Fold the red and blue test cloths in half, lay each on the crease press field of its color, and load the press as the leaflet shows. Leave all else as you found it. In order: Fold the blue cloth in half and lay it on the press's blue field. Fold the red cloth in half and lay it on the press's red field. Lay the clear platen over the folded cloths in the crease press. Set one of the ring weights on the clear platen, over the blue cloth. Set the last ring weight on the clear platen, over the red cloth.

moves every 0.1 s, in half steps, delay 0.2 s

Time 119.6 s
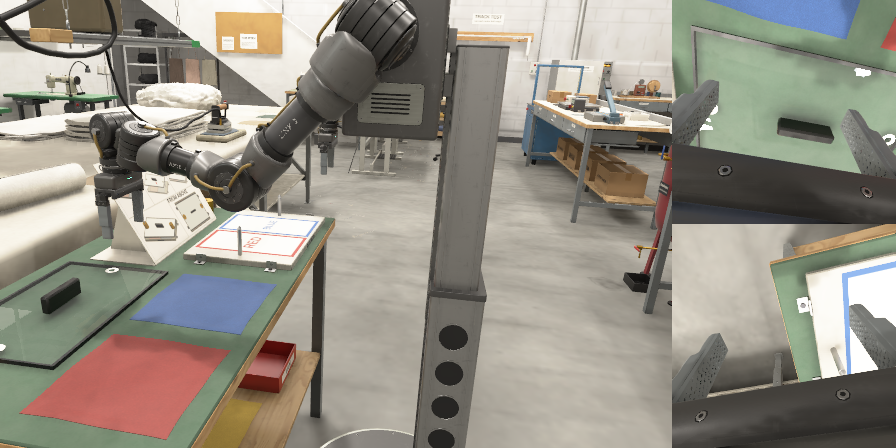C518 R494594683500600500483500402110e546494689 L385595519500600500483500401110e455558492

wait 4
R490500476500492500497 L487494494500510500496e487486506
R480502454500484500500 L478490490500518500500
R482502458 L478490490
R490500482500494500500 L490498495500506500500e489488504
Le492490507
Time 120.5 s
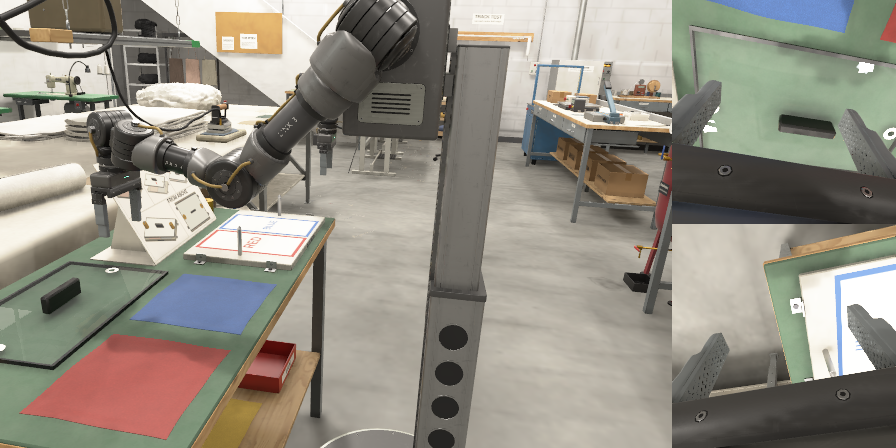C518 R492594678500600500489500401107e544498688 L383593518500600500476500403106e453555493

R502500499500500500497 L503498501500500500492
R491502472500490500500 L487492494500510500500
R471502432500478500496 L467486484500526500493e463466491
R454504399500468500500e446572490 L449480475500538500500
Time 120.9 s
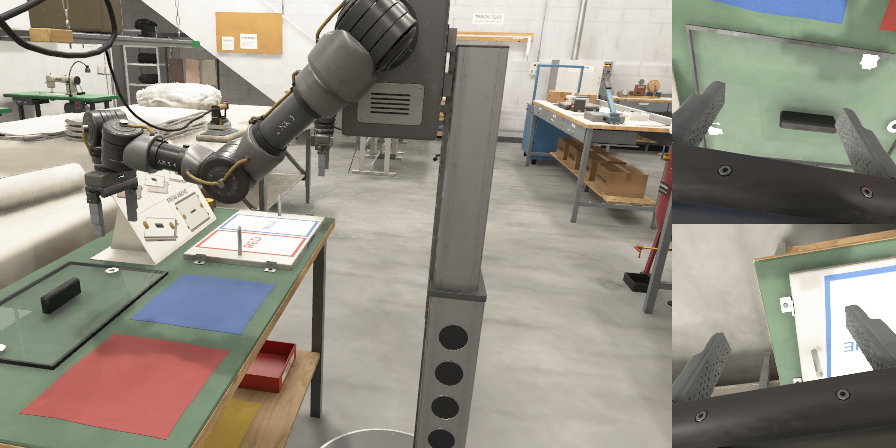C518 R491594677500600500490500400104e544500688 L382593517500600500474500403098e451553493

R449504391500464500500e428572486 L442480473500540500500
R463502420500472500500e439546489 L460486480500530500500e454452477
R483500461 L482492491e470464485
L500494500e480474492
